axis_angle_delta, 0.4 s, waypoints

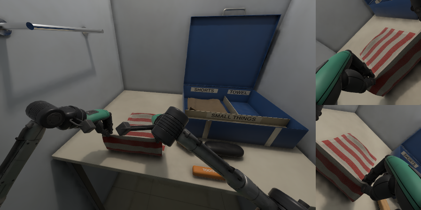R 538 2 115, 19 2 -98, 98 8 19, 0, tips 15 33 125, 21 49 125, 7 47 126, -12 46 121, -27 88 110. L 566 197 113, 17 -7 -98, -90 39 -19, 0, tips 17 -38 125, 21 -49 125, 3 -48 125, -12 -47 122, -28 -49 109. Base. Head 0 15. Camera 213 0 444, 86 0 -50, 0 -100 0

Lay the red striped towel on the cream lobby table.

right position: 9.8 -1.5 -4.2; rotation: -0.13 0.98 0.13 8.7; thumb: 0.4 3.9 -1.9; index: -0.3 -1.9 -1.0; middle: -0.2 -1.0 -0.5; ring: 0.0 0.0 0.0; little: 0.0 0.0 0.0
left position: 9.8 -1.4 -4.3; rotation: 0.37 0.93 -0.05 8.6; thumb: 0.3 -3.7 -2.0; index: -0.2 2.0 -1.0; middle: 0.2 1.1 -0.6; ring: 0.0 0.0 0.0; little: 0.0 0.0 0.0
base: 0.0 0.0 0.0
